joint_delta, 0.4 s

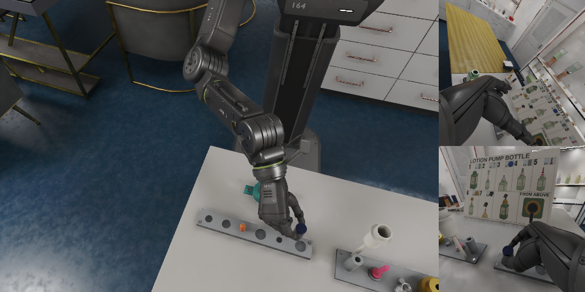R joints 42 15 -41 83 30 -54 65, 647 -4 73, 13 65 -75, 98 -19 1, 9, tips 13 25 104, 13 55 105, 5 37 57, -8 34 52, -18 33 46. L joints 145 61 -121 128 -119 69 -6, 534 216 406, 79 -53 -32, -42 -84 36, 81, tips 13 10 103, 18 -89 104, 3 -89 105, -11 -90 102, -24 -88 86. Torso joints 731. Base. Camera 882 -117 640, -57 -11 -81, -20 98 0

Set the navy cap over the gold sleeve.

R432630555747544388547491t500506498i501493498m500500497r500501497l500501498 L500500500499500500500500
